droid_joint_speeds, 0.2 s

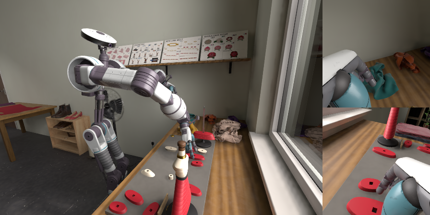R joints 97 26 -126 88 -117 89 6, 710 -242 853, 37 -11 -92, -27 -96 0, 43, tips 22 15 153, 22 101 155, 9 55 93. L joints 91 55 -87 133 47 -115 153, 572 244 1123, 38 -9 -92, -24 -97 0, 43, tips 22 -14 153, 22 -101 155, 9 -54 93. Torso joints 554. Base. Camera 639 -1113 1378, -14 96 -25, 99 14 -4

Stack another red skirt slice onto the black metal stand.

[-0.02, -0.01, 0.00, -0.03, -0.01, -0.01, 0.00, 0.65, 0.000, 0.000, 0.000, 0.000, 0.000, 0.000, 0.000, 0.000, 0.000, 0.00, 0.00, 0.00, 0.00, 0.00, 0.00, 0.00, 0.64, 0.000, 0.000, 0.000, 0.000, 0.000, 0.000, 0.000, 0.000, 0.000, 0.000, 0.000, 0.000, 0.00]
